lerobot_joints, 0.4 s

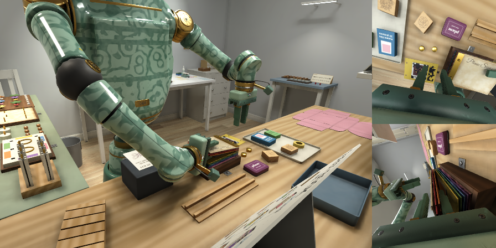R joints 70 5 -127 54 -135 -62 -31, 418 111 887, -22 96 -17, 0 -17 -99, 26. L joints 35 48 -38 116 106 -133 97, 393 276 938, 0 1 -100, 4 -100 -1, 33. Torso joints 390. Base. Camera 834 -365 1212, -71 60 -36, 64 77 3
{"right_j1.pos": 70.4, "right_j2.pos": 4.8, "right_j3.pos": -127.1, "right_j4.pos": 53.7, "right_j5.pos": -134.9, "right_j6.pos": -62.0, "right_j7.pos": -31.5, "right_grip.pos": 24, "left_j1.pos": 34.6, "left_j2.pos": 48.0, "left_j3.pos": -38.1, "left_j4.pos": 116.3, "left_j5.pos": 105.8, "left_j6.pos": -132.7, "left_j7.pos": 97.4, "left_grip.pos": 30, "t1.pos": 390.0, "forward.pos": 0.0, "left.pos": 0.0, "turn_left.pos": 0.0}

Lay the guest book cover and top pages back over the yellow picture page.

{"right_j1.pos": 72.6, "right_j2.pos": 9.9, "right_j3.pos": -127.6, "right_j4.pos": 57.8, "right_j5.pos": -135.1, "right_j6.pos": -64.0, "right_j7.pos": -31.1, "right_grip.pos": 24, "left_j1.pos": 29.5, "left_j2.pos": 47.7, "left_j3.pos": -35.3, "left_j4.pos": 110.6, "left_j5.pos": 96.4, "left_j6.pos": -124.9, "left_j7.pos": 121.7, "left_grip.pos": 30, "t1.pos": 388.7, "forward.pos": 0.1, "left.pos": 0.0, "turn_left.pos": 0.0}
